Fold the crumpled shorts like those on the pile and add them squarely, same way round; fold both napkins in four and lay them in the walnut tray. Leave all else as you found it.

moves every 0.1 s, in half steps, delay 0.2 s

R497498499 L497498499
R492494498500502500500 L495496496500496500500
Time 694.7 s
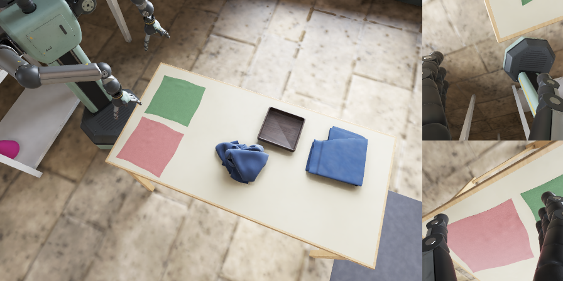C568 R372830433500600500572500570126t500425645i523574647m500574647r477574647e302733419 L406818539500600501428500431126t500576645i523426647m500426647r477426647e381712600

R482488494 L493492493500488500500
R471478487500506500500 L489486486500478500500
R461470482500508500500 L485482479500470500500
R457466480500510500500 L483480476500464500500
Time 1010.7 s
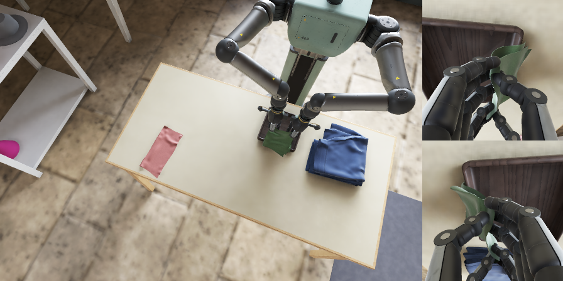C568 R571836405505599485538512592002t500486644i523498644m500506647r477498646e508734448 L594836396486599493463488408000t500509644i523501644m500491648r477502646e668732383

R507510519496500500500 L508510521497500502500
R509514523496502500500 L510512524497500502500
R511514526497502502500 L511514526496500500500
R510514524497500502500 L510514524494500501500
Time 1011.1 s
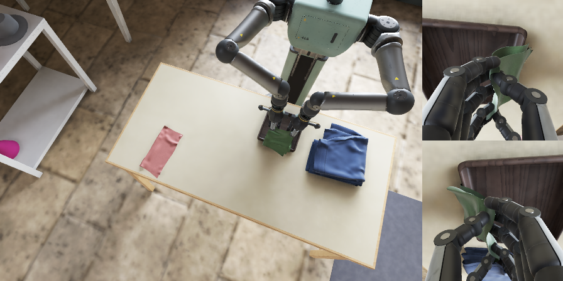C568 R572837407505599483538514592002t500486644i523498644m500506647r477498646e508735448 L595837398485599491463486408000t500509644i523501644m500491648r477502646e668733383

R510514524494500501500 L510514524
R510514524 L510514524497498502500
R510514527497500502500 L510514524495498503500
R510514527497500502500 L511516526494500501500
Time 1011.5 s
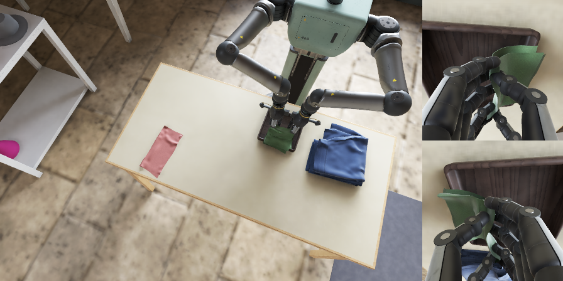C568 R574841412503598480538517591002t500486644i523498644m500506647r477498646e508738448 L597841403484598488463483409000t500509644i523501644m500491648r477502646e667736383

R510514524494500501500 L511516526496500500500
R510516524 L510514527497500502500
R510516524497500502500 L509514525497500502500e489510502
R510514524495500503500 L510516524497500502500
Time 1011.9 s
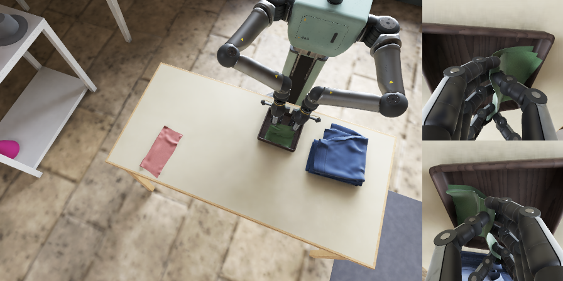C568 R576844417502597477538521590002t500486644i523498644m500506647r477498646e509741447 L599844408483597484464479409000t500509644i523501644m500491648r477502646e665739383

R510514524495500503500 L510516524494500501500
R510516524496500500500 L510516524
R509516525496500500500e509510495 L510516524497500502500
R507516524497502502500e516514492 L509514523495500503500
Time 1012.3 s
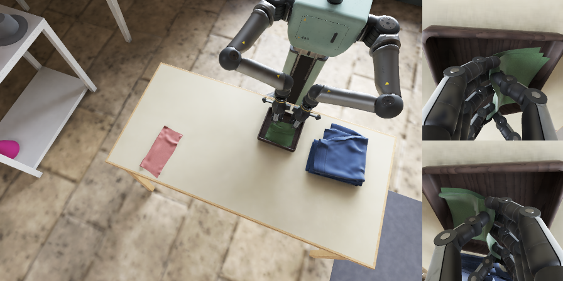C568 R578848423501597474538524590002t500486644i523498644m500506647r477498646e512744446 L601848413482596481465476410000t500509644i523501644m500491648r477502646e662742384

R509512518497500502500e510514494 L509512518
R507508515497500502500 L507508515
R502502508 L504504510498498501500
R500500504
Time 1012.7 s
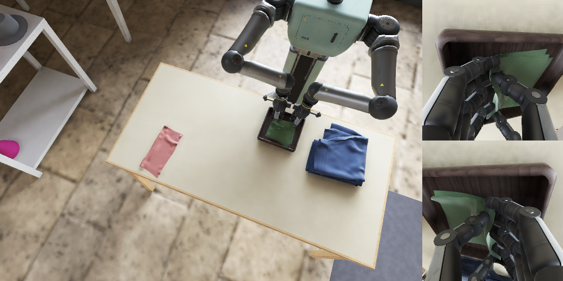C568 R580851427500596471538527589002t500486644i523498644m500506647r477498646e514747444 L603851418480596478465472411000t500509644i523501644m500491648r477502646e660746384

L501498502500500500500
L501498502
hold
R501498502
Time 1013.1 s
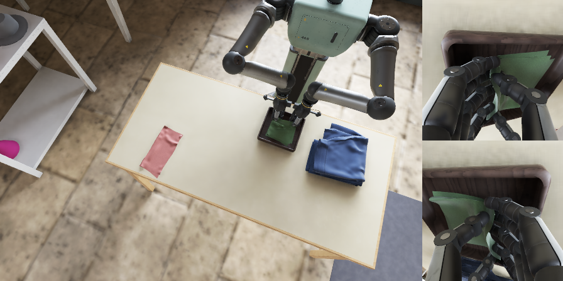C568 R580852428499596470538528588002t500486644i523498644m500506647r477498646e515748443 L603852419480595478465472411000t500509644i523501644m500491648r477502646e659747385

Rt500505498i500505501m500497498r500503499 Lt500496497i500495501m500505497r500497499
R502496503t500498500i500515503m500507499r500514501 L500496504t500505500i500486503m500496499r500486501
Rt500493501i500519502m500514499r500515500 Lt500512501i500484502m500489499r500485500
R502494503t500491502i500516502m500514500r500519501 L500494504502500499500t500513501i500484501m500488499r500482501
R501492506502500499500t500493501r500513501 L502492503t500509501i500490501m500492500
